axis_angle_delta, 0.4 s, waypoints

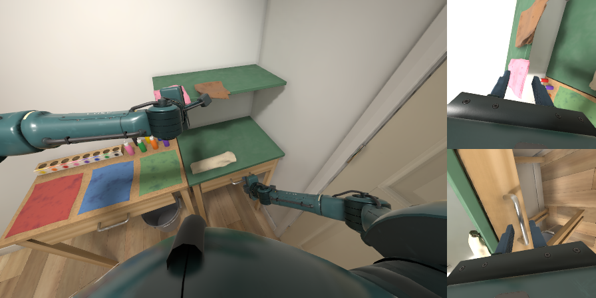R 527 -208 739, 75 14 -64, -63 -12 -77, 32. L 578 41 1200, 95 -8 -30, -31 -6 -95, 46. Base. Head -10 45. Camera 109 -14 1438, 70 -12 -71, -17 -98 0

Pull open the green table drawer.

right position: 2.0 0.4 -1.7
left position: 0.0 0.0 0.0
head: 0.0 -0.1
